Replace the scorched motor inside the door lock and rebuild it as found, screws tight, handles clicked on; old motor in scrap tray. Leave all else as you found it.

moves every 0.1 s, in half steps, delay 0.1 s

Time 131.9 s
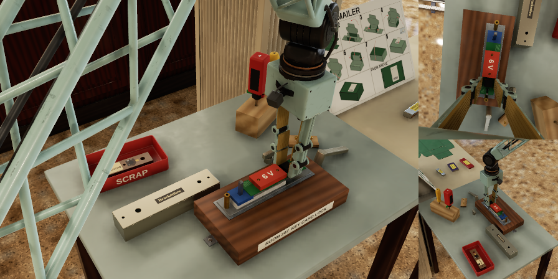C539 R545670441500600500445500583038e500505367

R471448493
R443456488
R418470483
R406486482
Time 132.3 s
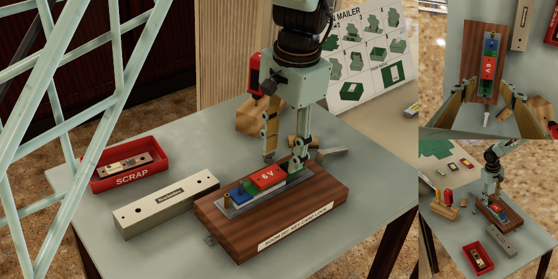C539 R539661440500600501445500583073e495498363

R400500481
R399500479
R398500477
R399500479
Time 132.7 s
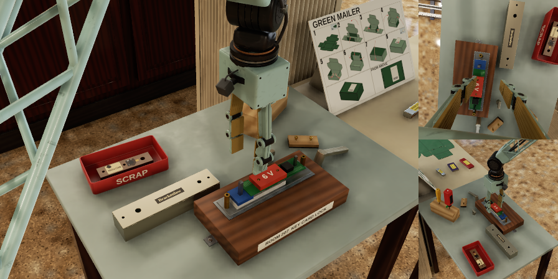C539 R519660436501600501445500583073e483490361

R402500480
R402500480
R400502481
R402510480
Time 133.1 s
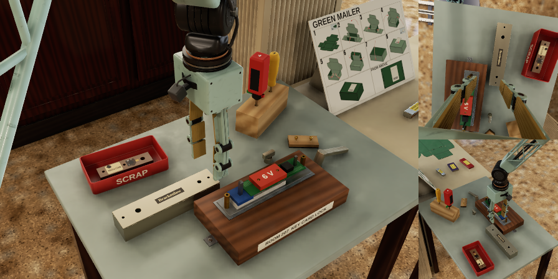C539 R497659431501600501445500583073e471484360

R413530482
R429554485
R458570492
R482564498
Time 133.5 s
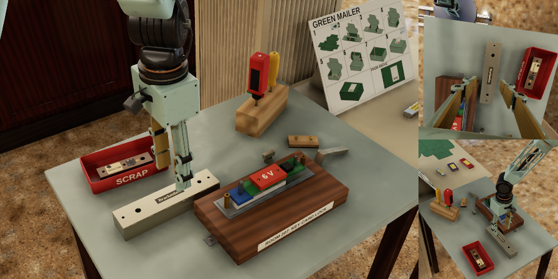C539 R479666427501600500445500583073e461484363

R497540499
R502518499
hold
hold
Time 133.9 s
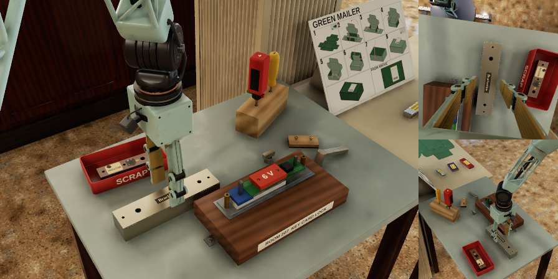C539 R476675427500600500445500583073e461489368

hold
hold
R500512500
R500526500
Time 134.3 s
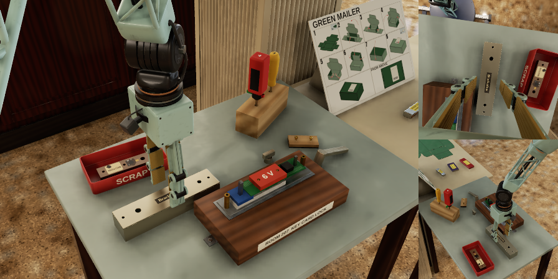C539 R477675427500600500445500583073e462489368

R500542500
R500546500
R500530500
R500510500
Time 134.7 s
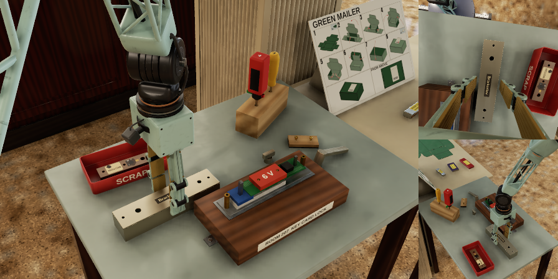C539 R477682427500600500445500583073e463494373

hold
hold
R500500500500500500477
R500500500
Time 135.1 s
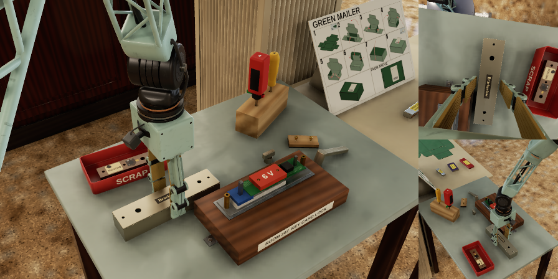C539 R477684427500600500445500583073e463495374

hold
hold
hold
hold
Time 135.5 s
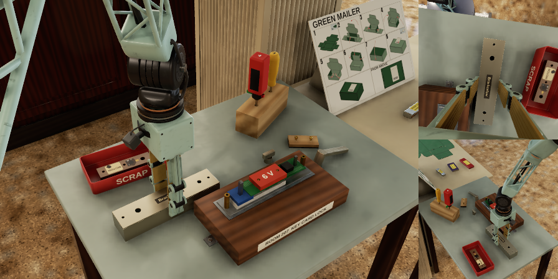C539 R477684427500600500445500583056e463495374

R500498500
R500492500500498500493
R500478500
R500442500
R500408500
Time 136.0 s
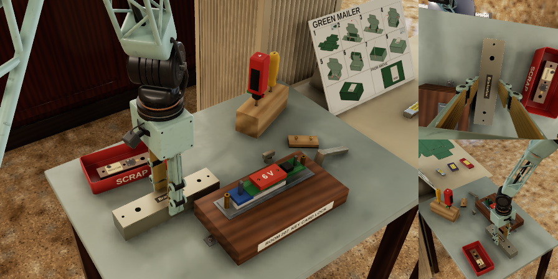C539 R477682427500600500444500583056e463494373

R503386501
R511388502
R541404504
R573428508
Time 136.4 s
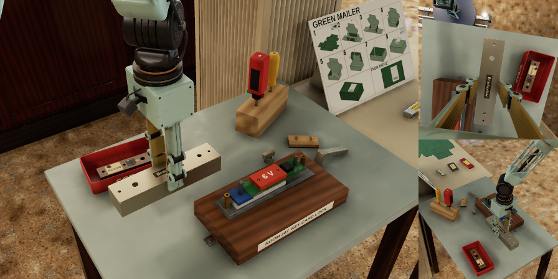C539 R477661427500600500444500583056e460481360

R600462512
R613488513
R617500513
R616500511
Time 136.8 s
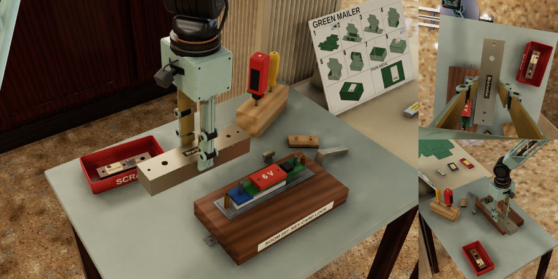C539 R496651429498600499444500583056e470480355

R614498512
R613504513
R604512512
R589520510
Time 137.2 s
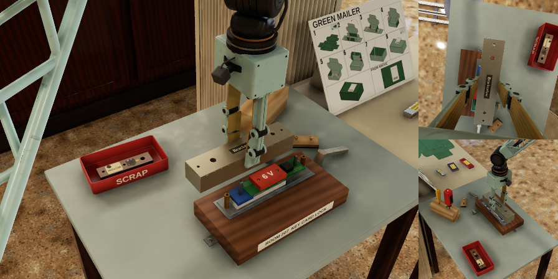C539 R520651432498600499444499583056e484485356

R552520506
R516512502
R498504501
hold
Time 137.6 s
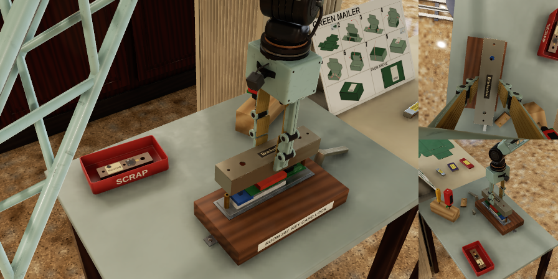C539 R533655433498600500444499583056e491490358

hold
hold
R500500500500502500500
R500504500
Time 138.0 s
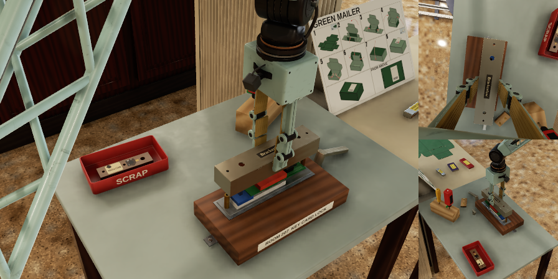C539 R532655433500600500444500583056e490490358

R500510500
R500516500
R500526500
R499538498
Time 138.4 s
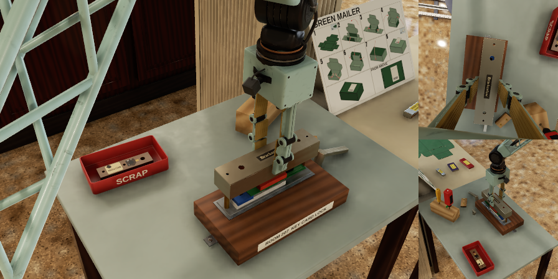C539 R533658433500600500445500583056e491491359

R500550500
R500554500
R500546500
R500532500
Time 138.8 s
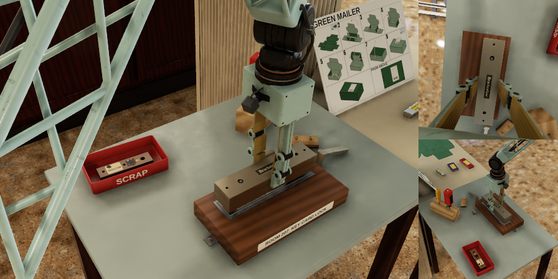C539 R532669433500600499445500583056e493496363

R500512500
hold
hold
hold
R500502500500500500517
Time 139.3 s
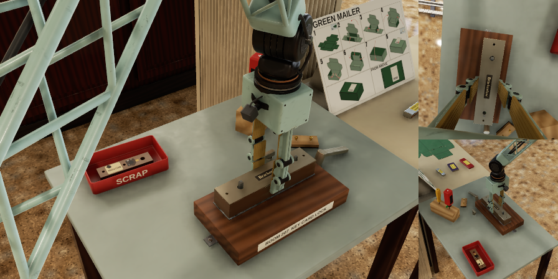C539 R533672433500600500445500583056e494499365

hold
hold
hold
hold
hold
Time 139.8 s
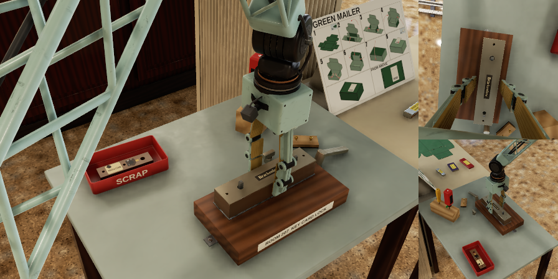C539 R533672433500600500445500583073e494499365

R501484502
R503458508
R512442525
R527442554
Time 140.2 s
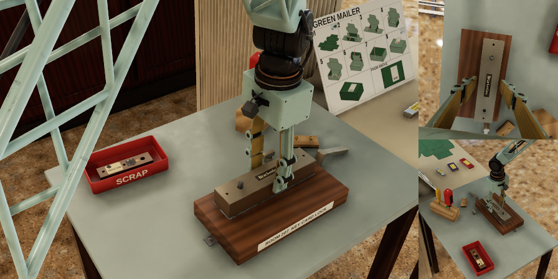C539 R533669434500600500445500583073e493497364

R538462578
R544484591
R549498597
R550504599
